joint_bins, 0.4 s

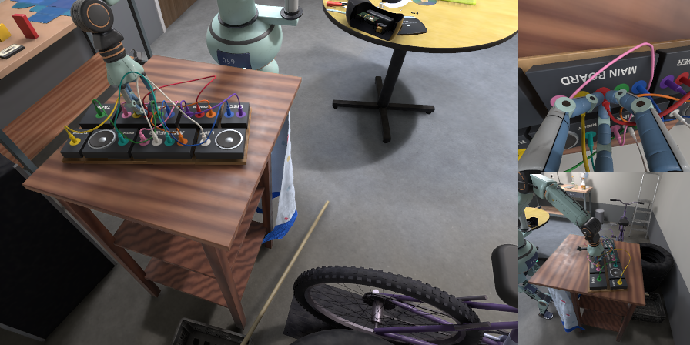R joints 13 35 79 21 56 -93, 571 -72 932, 9 24 -97, 35 90 26, 4, tips 0 -8 146, 10 6 147, -9 6 147. Torso joints 244. Base. Camera 1146 456 1478, -60 -21 -77, -27 96 -5

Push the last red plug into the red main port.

128 126 128 127 130 129 37 128 106 137 153 142 142 103 142 142 128 128 128 128
